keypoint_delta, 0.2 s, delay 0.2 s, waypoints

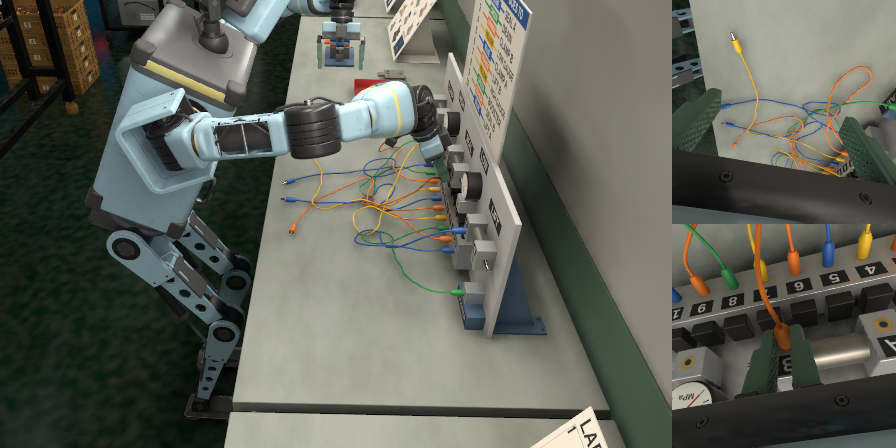R 277 741 1182, 46 89 0, 0 0 100, 12. L 28 672 1669, -1 94 -35, 100 1 -2, 110. Base. Camera 912, 1 60 80, 100 -2 0

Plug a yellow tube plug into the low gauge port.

R499499500500501484500501516 L500501501500499499500499498 B500501500
